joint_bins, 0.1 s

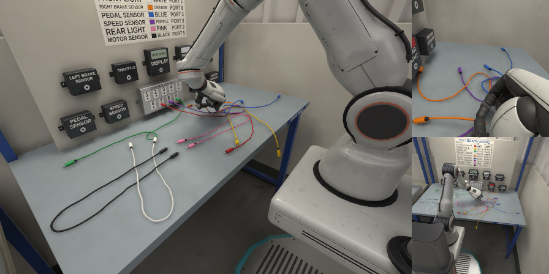R joints 1 34 102 -78 62 145, 687 -178 42, 43 -17 -89, -35 -94 1, 0, tips 25 56 155, 27 73 157, 9 64 89, -14 61 79, -31 60 72. Torso joints 488. Base. Camera 85 503 422, 57 -64 -52, -76 -65 -2

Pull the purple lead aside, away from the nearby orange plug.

129 126 134 124 123 133 0 128 128 128 128 128 128 128 128 128 128 128 128 128 128 128 128 128 128 128
